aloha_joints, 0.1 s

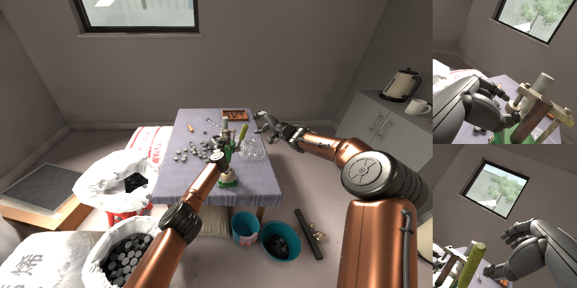R joints 19 48 13 71 -83 -31 62, 734 -188 463, 55 53 -64, 72 9 69, 50, tips 12 8 105, 18 71 105, 3 71 105, -10 72 102. L joints -3 111 112 26 -27 -33 -24, 821 -47 331, 80 -56 -23, -57 -82 0, 13, tips 12 -23 104, 13 -61 105, 5 -36 62, -8 -34 55. Torso joints 29. Camera 67 -2 881, 79 -2 -62, -2 -100 0
[-0.050, 1.931, 1.953, 0.449, -0.466, -0.569, -0.427, 0.16, 0.012, -0.023, 0.104, 0.013, -0.061, 0.105, 0.005, -0.036, 0.062, -0.008, -0.034, 0.055, 0.334, 0.837, 0.228, 1.234, -1.449, -0.541, 1.086, 0.63, 0.012, 0.008, 0.105, 0.018, 0.071, 0.105, 0.003, 0.071, 0.105, -0.010, 0.072, 0.102, 0.029]

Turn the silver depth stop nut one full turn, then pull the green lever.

[-0.076, 1.925, 1.949, 0.408, -0.498, -0.588, -0.378, 0.12, 0.012, -0.026, 0.104, 0.013, -0.059, 0.105, 0.005, -0.037, 0.063, -0.008, -0.034, 0.055, 0.334, 0.837, 0.228, 1.234, -1.449, -0.540, 1.086, 0.63, 0.012, 0.008, 0.105, 0.018, 0.071, 0.105, 0.003, 0.071, 0.105, -0.010, 0.071, 0.102, 0.029]
